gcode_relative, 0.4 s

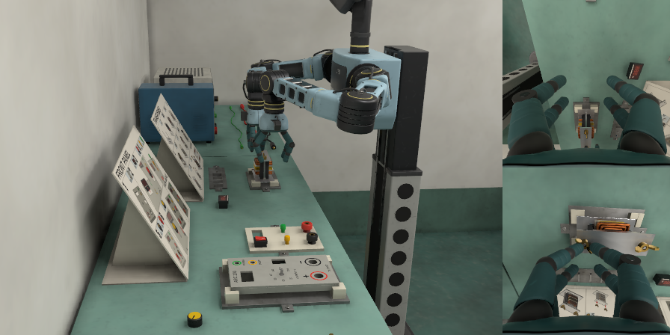R 383 -37 116, 0 -1 -100, -6 100 0, 8, tips 18 -11 132, 19 13 131, -19 20 131, -19 -20 131. L 363 236 161, 0 0 -100, 100 -1 0, 55, tips 19 36 131, 19 -35 131, -19 -35 131, -19 36 131. Base. Camera 581 1778 635, -9 -95 -31, -100 10 1

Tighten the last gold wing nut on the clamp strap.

T1 G91 G1 X-0.1 Y-0.5 Z-0.5 A0.0 B-0.3 C-3.7 S17.9
T1 M100 (thumb) 2.1 -3.3 -3.9
T2 G91 G1 X0.2 Y0.4 Z-0.2 A0.0 B0.0 C0.0 S56.0
